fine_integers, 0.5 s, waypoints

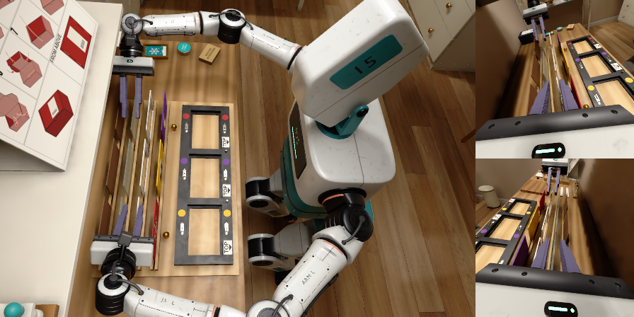R 612 -135 136, -1 85 -53, 100 1 0, 27. L 571 173 141, 3 -84 -54, -100 2 -10, 26. Base. Camera 400 493 1018, -10 -48 -87, -99 3 10
61174,-13461,13574,-16027,-16186,-8855,2658,57092,17285,14063,15708,-16946,9622,2628,0,0,0

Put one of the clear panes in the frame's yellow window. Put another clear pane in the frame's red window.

61170,-13499,13618,-16015,-16180,-8853,2658,61033,15691,13613,16133,-16055,9009,2628,5,-2,1
